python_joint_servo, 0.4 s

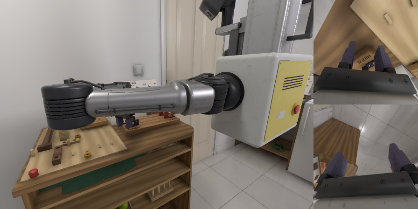R joints 118 75 -94 119 -72 107 -78, 388 -385 268, 0 0 -100, -82 -57 0, 94. L joints 98 81 -101 125 89 -87 -12, 385 400 95, 0 0 -100, 82 58 0, 44. Torso joints 271. Base. Camera -252 589 367, 83 -49 -26, -51 -86 -2
right.servo_j([2.061, 1.305, -1.634, 2.070, -1.249, 1.867, -1.368])
right.gripper.move(0.094)
left.servo_j([1.709, 1.420, -1.756, 2.174, 1.561, -1.517, -0.205])
left.gripper.move(0.044)
torso.move(0.271)
base.move(0.000, 0.000, 0.000)

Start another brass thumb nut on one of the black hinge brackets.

left.servo_j([1.652, 1.621, -1.730, 2.053, 1.533, -1.501, 0.187])
